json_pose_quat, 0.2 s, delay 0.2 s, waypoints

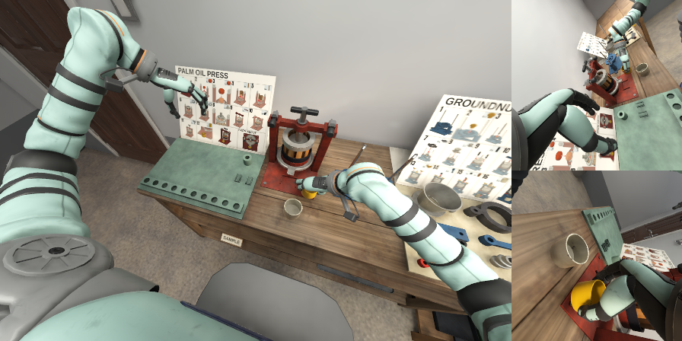R 459 -38 60, 34 -2 -94, 4 100 -1, 44, tips 13 10 104, 18 67 106, 3 68 105. L 467 328 291, 0 0 -100, -50 87 0, 56, tips 13 -5 104, 17 -73 106, 3 -74 105. Base. Head 18 46. Camera 150 26 568, 54 21 -82, 30 -95 -5
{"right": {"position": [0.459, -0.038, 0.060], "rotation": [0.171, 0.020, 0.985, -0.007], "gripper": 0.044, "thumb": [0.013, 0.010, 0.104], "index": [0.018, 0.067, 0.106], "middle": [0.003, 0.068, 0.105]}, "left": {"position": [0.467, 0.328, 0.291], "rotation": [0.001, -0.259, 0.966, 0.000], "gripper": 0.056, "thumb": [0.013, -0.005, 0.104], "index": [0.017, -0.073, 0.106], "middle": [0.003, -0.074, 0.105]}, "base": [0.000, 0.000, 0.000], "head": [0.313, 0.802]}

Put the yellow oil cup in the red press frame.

{"right": {"position": [0.461, 0.034, 0.047], "rotation": [0.175, 0.004, 0.985, -0.001], "gripper": 0.030, "thumb": [0.013, 0.015, 0.104], "index": [0.018, 0.066, 0.105], "middle": [0.003, 0.065, 0.105]}, "left": {"rotation": [0.000, -0.256, 0.967, -0.001], "middle": [0.003, -0.074, 0.106]}, "base": [0.000, -0.001, 0.000], "head": [0.311, 0.802]}
